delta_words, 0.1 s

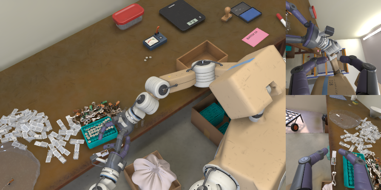R -229 1241 755, -75 58 -32, -47 -14 87, 27, tips 0 -22 146, 0 21 147. L -122 1106 703, 36 -10 93, -4 -99 -10, 30, tips 0 24 130, 0 -23 130. Camera 1365, -5 78 62, 100 6 0

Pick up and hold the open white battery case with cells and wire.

R down 19 open 1t500500500i500500500 L right 1 down 18 close 1t500500500i500500500
